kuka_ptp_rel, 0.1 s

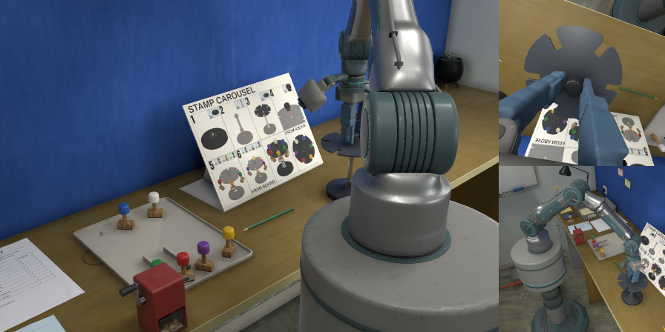R joints 38 50 87 0 44 -43, 515 -383 173, -2 1 -100, -8 100 1, 27. Torso joints 260. Base. Camera -465 636 755, 74 -52 -43, -58 -81 -1

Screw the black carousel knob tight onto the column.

PTP_REL {A1 -0.02, A2 0.25, A3 -0.54, A4 0.21, A5 0.28, A6 12.68}
GRIP(1.3)
